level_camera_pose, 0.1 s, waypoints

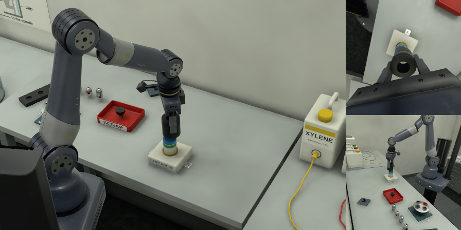R -44 1150 1409, 1 100 1, -19 -1 98, 57. Base. Camera 2150, -2 62 78, 100 3 0
R489787602501600501481499598057 B500500500

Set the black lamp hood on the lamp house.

R487795600500600501480499598047
